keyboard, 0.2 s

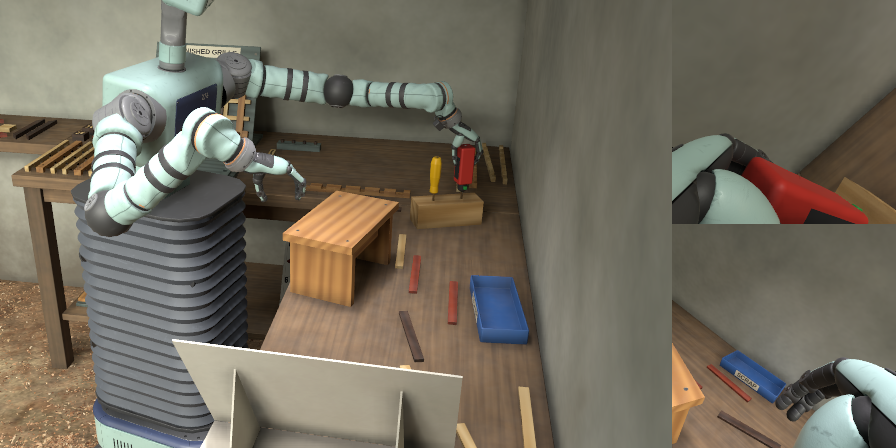R -97 560 1379, 15 93 34, 99 -16 0, 53, tips 13 7 105, 18 72 106, 4 72 105. L 370 710 2020, -3 100 6, -100 -3 -2, 36, tips 22 -14 105, 16 -64 105, 2 -61 105. Base. Camera 893, 1 41 91, 100 -2 0

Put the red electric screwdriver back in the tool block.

L> f1 z5 thumb 2 17 2 index -1 -12 2 middle 0 -7 1
